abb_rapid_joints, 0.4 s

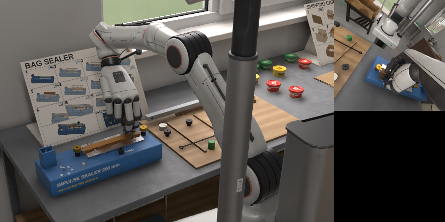R joints -14 42 64 -46 143 138, 580 142 105, 0 2 -100, -100 1 0, 25, tips 21 44 176, 34 90 178, 9 90 178, -14 57 94, -31 55 85. Torso joints 388. Base. Camera -729 631 887, 80 -39 -47, -43 -90 1
MoveAbsJ [-13.5,41.6,63.6,-46.3,143.1,138.1], vmax, fine, tool0;
g_MoveTo 25.0;
Set_thumb [20.9,43.7,176.3];
Set_index [34.1,90.0,178.2];
Set_middle [8.7,90.1,178.1];
Set_ring [-14.0,57.4,93.8];
Set_little [-30.7,55.3,85.0];
Set_torso [388.5];
Set_base [0.0,0.0,0.0];

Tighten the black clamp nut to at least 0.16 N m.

MoveAbsJ [-23.2,37.5,70.4,-64.8,135.6,106.8], vmax, fine, tool0;
g_MoveTo 25.5;
Set_thumb [20.5,43.4,176.4];
Set_index [34.1,89.6,178.2];
Set_ring [-14.0,57.4,94.2];
Set_little [-30.4,55.2,85.0];
Set_base [0.1,0.0,0.0];
